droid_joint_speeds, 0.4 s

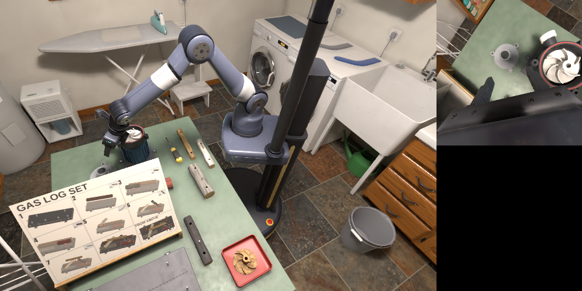R joints -27 48 72 -22 40 -131, 629 224 999, 44 -6 -90, -14 -99 0, 72. Torso joints 572. Base. Camera 197 848 1724, 0 -68 -74, -100 -4 5

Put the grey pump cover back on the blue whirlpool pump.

[0.07, 0.64, -0.62, -0.02, -0.04, 0.00, 0.35, 0.000, 0.000, 0.000, 0.000]
